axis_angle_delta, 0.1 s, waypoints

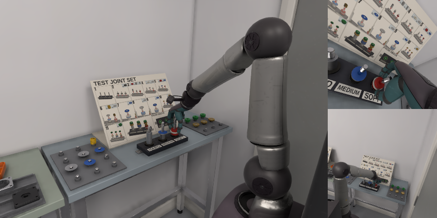R 492 -164 42, 0 0 -100, 94 -34 0, 43, tips 15 18 124, 24 76 125, 6 76 125, -10 41 63, -21 39 58. Base. Camera -28 547 428, 61 -73 -32, -76 -64 3

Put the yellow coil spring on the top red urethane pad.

position: 0.0 0.0 5.0; gripper: 4.4; thumb: 0.0 -0.1 0.0; index: 0.0 0.0 0.0; middle: 0.0 0.0 0.0; ring: 0.0 0.0 0.2; little: 0.1 0.0 0.1
base: 0.0 0.0 0.0
